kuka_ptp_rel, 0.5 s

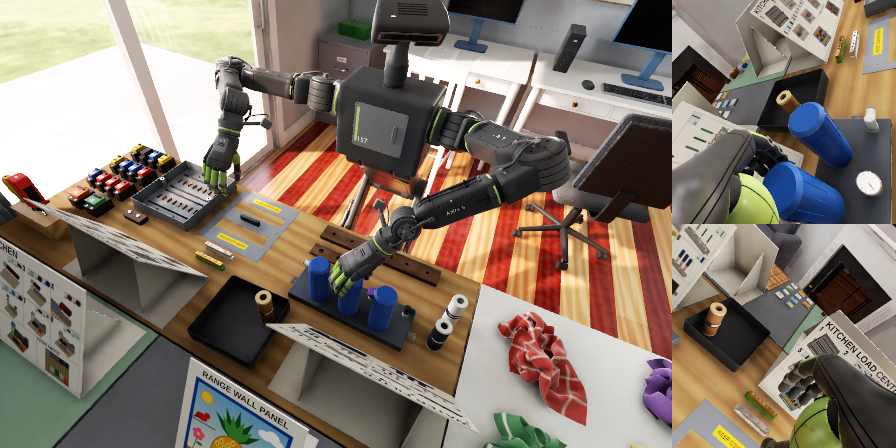R joints 105 81 -93 126 -105 70 -139, 426 -308 267, 0 -1 -100, 99 13 0, 52, tips 15 14 124, 21 81 126, 4 81 125, -12 81 122, -28 83 109. L joints 117 38 -134 109 83 -24 29, 487 110 167, 0 1 -100, -69 72 0, 66, tips 15 -6 124, 21 -88 126, 3 -87 125, -12 -87 122, -27 -90 109. Torso joints 365. Base. Camera 964 266 891, -63 -28 -72, -45 89 5

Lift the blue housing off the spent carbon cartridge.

R: PTP_REL {A1 -0.20, A2 0.12, A3 -0.15, A4 0.08, A5 -0.25, A6 -0.27, A7 0.05}
R: GRIP(52.4)
L: PTP_REL {A1 -16.91, A2 5.27, A3 22.15, A4 -12.25, A5 31.59, A6 -18.56, A7 -62.32}
L: GRIP(66.5)
SET_torso({t1 1.7})
